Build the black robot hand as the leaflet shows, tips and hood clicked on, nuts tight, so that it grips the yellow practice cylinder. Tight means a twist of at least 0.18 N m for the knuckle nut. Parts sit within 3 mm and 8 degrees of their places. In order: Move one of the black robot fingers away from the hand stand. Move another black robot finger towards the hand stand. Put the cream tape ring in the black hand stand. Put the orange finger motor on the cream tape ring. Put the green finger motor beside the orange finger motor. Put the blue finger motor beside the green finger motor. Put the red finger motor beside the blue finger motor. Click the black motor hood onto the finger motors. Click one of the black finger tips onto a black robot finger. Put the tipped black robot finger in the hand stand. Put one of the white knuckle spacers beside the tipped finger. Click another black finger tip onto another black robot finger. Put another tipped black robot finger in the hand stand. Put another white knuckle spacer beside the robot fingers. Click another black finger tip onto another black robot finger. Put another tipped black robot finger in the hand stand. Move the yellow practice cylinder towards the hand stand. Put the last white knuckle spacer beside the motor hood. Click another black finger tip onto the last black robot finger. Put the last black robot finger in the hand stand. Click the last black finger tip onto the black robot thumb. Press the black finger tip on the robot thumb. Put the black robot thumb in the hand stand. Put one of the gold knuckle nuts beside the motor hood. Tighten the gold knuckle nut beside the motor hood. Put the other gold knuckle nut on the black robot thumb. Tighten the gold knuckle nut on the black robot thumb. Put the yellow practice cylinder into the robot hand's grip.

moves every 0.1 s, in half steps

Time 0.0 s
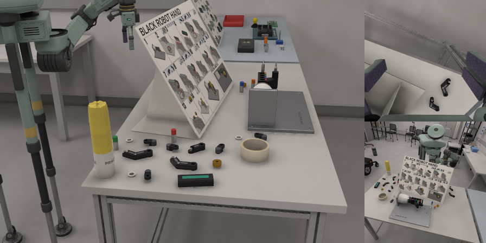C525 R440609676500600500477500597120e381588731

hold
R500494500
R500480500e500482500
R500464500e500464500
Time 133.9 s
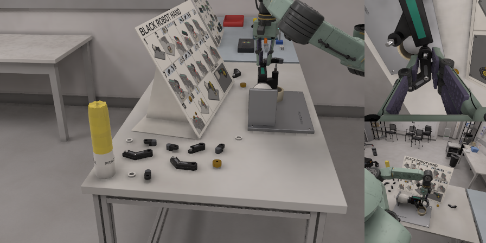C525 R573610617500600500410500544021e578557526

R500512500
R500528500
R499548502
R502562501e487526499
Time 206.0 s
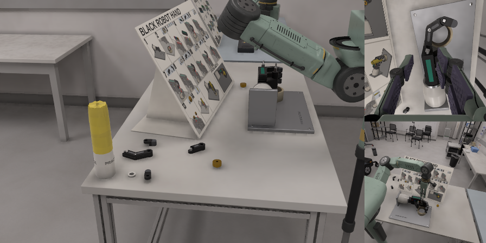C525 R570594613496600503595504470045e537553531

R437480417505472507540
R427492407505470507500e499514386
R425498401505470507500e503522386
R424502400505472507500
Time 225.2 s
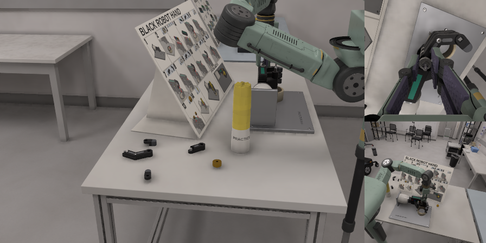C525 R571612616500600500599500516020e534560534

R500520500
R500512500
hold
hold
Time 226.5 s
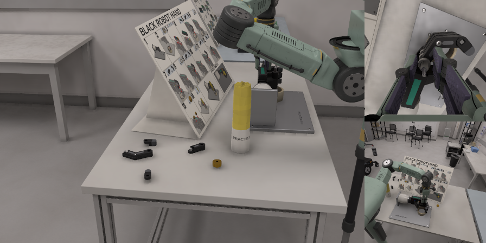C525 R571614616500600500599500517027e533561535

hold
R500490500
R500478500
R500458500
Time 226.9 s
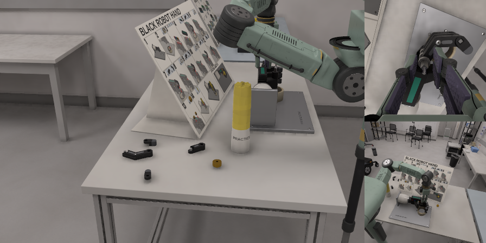C525 R571612616500600500599500517027e534560535

R500444496
R505440480500496500500e504488486
R507446460500490500511e494508478
R511460430500484500500e491510451
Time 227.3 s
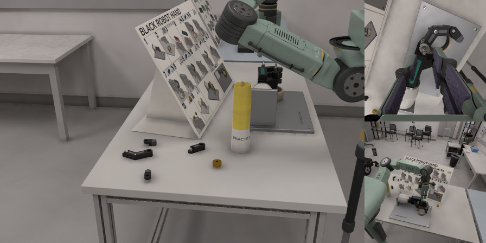C525 R572600612500600501598500520029e534558532

R510478407500480500500
R499492391498476499500
R480498391498472499500
R451502398498470499500
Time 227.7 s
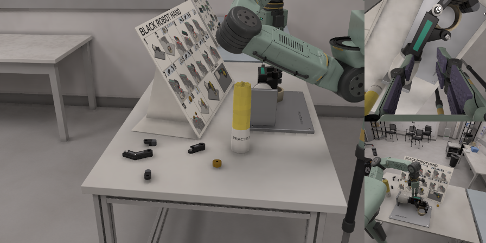C525 R572597590499600501593500537038e534559511

R426502404498472499500
R410502409497472498500e530522381
R400502412498470499500e543512386
R396500412498470499500e550506397
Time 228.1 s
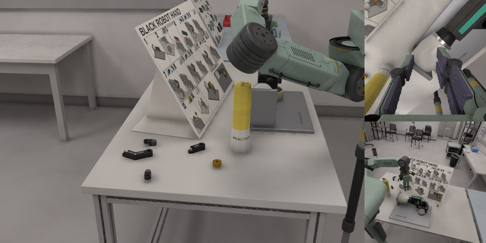C525 R554597570500600501583499556038e540564485

R397500415497472501500e555498409
R395502414499472502500e553500424
R398502416499472502500e557486438
R395502414499470502500e550488450
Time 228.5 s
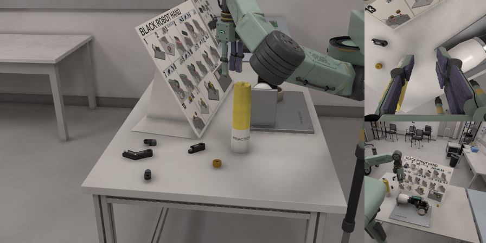C525 R531597552501600501569499572038e552564468

R398500416499472502500e531500467
R397500415499470502500
R399502419499472502500
R400510426499472502500
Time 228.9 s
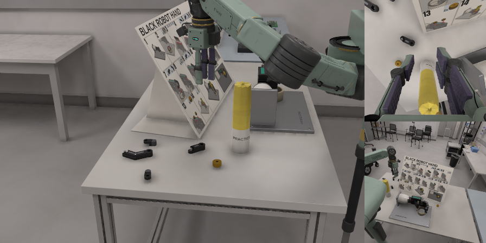C525 R509597533501600501552499585038e557565462

R402522439499472502500
R405544464499472502500
R409564489499470502500
R414582513496472502500
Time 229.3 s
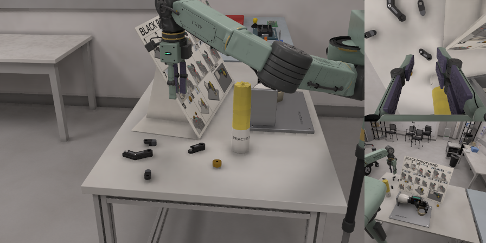C525 R492603524501600501535498593038e552569465

R418594526498472503500
R427590530499474502500
R438578527501478503500
R456556521501484503500
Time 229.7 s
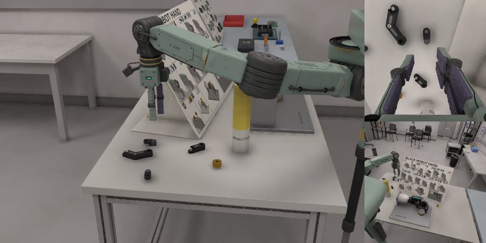C525 R475622529501600500516499599038e543576473

R471536514499490502500
R486516508
R495506504
R499502502501500503500
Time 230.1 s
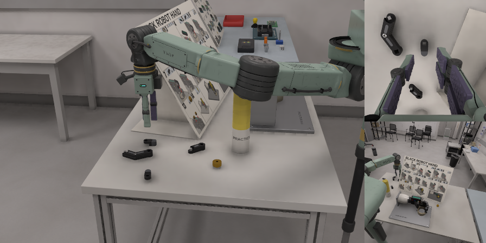C525 R470628531501600500510500600038e540579476

hold
hold
R500510500
R501520498
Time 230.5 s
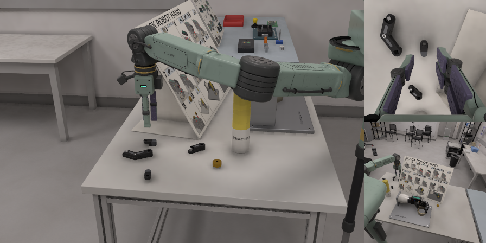C525 R470628531500600501510499600038e541579476

R502536497
R504550498
R503554499
R501550498
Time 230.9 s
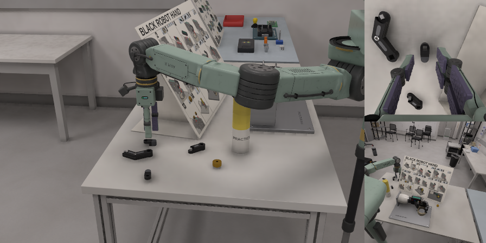C525 R470639531500600501510499600038e541584474

R501538498
R500524500
R500510500
hold
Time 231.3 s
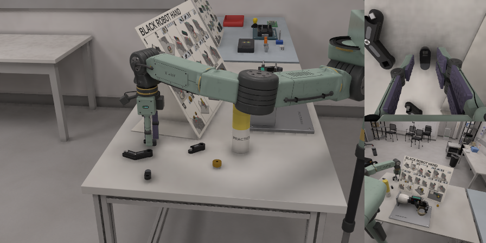C525 R470644531500600501510499600038e541586474

hold
R500500500497500501462
hold
R500500500500500500500
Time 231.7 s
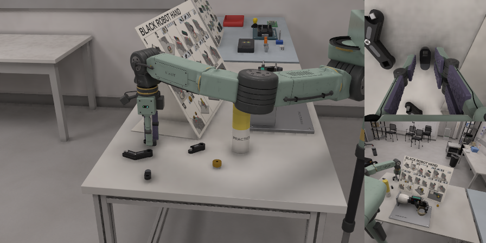C525 R470644531500600499510501600028e540586474

hold
hold
hold
hold
